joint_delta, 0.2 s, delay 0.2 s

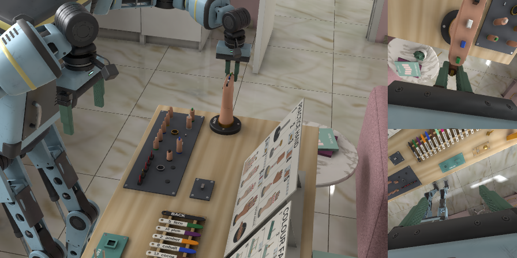R joints 125 59 -78 106 -70 115 -128, 401 -321 430, 0 0 -100, 0 -100 0, 110. L joints 80 67 -68 91 81 -89 -56, 471 458 153, 0 -1 -100, -98 -21 0, 17. Torso joints 488. Base. Camera 1004 -1190 1100, -31 77 -56, 92 39 3

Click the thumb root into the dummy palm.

R500496499496499500500500 L484493496487493519494484 B500500500
